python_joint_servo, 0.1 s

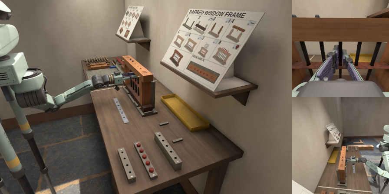R joints -95 52 82 128 -18 -36 -38, 794 191 184, 100 1 0, 1 -100 0, 9. Torso joints 607. Base. Camera 444 -871 622, 33 81 -48, 93 -38 0
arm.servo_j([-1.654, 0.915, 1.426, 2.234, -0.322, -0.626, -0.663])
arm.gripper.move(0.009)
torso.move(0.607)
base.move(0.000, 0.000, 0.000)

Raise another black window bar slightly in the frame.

arm.servo_j([-1.638, 0.934, 1.398, 2.242, -0.339, -0.648, -0.671])
arm.gripper.move(0.000)
